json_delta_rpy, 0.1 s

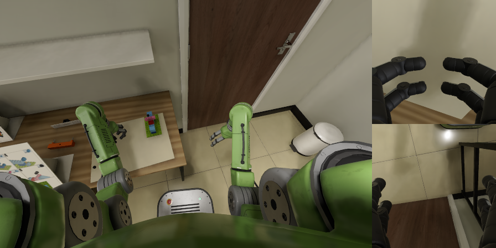R 387 -246 102, 0 0 -100, 0 100 0, 126, tips 18 -74 147, 18 74 147, -18 74 147, -18 -74 147. L 462 353 81, 1 0 -100, -60 80 -1, 20, tips 19 18 130, 18 -18 130, -18 -18 131, -18 18 130. Base. Camera 100 -6 784, 52 -5 -86, -9 -100 0

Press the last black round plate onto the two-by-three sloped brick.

{"left": {"position": {"x": -18.0, "y": 19.8, "z": -4.5}, "rotation": {"roll": 0.0, "pitch": 0.1, "yaw": -9.6}}}
